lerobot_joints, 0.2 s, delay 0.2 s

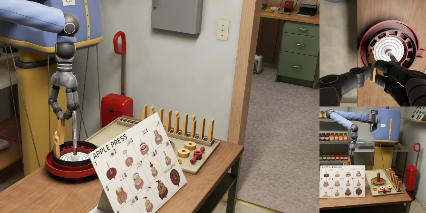R joints 105 65 -121 129 -79 -14 139, 564 -438 217, 9 -16 -98, 97 23 5, 3, tips 0 -13 176, 15 13 177, -15 12 178. Torso joints 846. Camera 1909 -1496 948, -58 72 -37, 77 64 5
{"j1.pos": 105.4, "j2.pos": 64.9, "j3.pos": -121.1, "j4.pos": 128.9, "j5.pos": -78.6, "j6.pos": -14.5, "j7.pos": 139.4, "grip.pos": 2, "thumb_x.pos": 0.0, "thumb_y.pos": -12.8, "thumb_z.pos": 176.0, "index_x.pos": 15.2, "index_y.pos": 12.9, "index_z.pos": 177.3, "middle_x.pos": -15.2, "middle_y.pos": 12.3, "middle_z.pos": 177.7, "t1.pos": 846.2}

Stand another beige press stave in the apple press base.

{"j1.pos": 103.3, "j2.pos": 63.1, "j3.pos": -121.8, "j4.pos": 128.5, "j5.pos": -78.6, "j6.pos": -17.0, "j7.pos": 139.0, "grip.pos": 0, "thumb_x.pos": 0.0, "thumb_y.pos": -2.9, "thumb_z.pos": 171.2, "index_x.pos": 15.2, "index_y.pos": 5.6, "index_z.pos": 174.4, "middle_x.pos": -15.2, "middle_y.pos": 4.1, "middle_z.pos": 174.5, "t1.pos": 846.2}
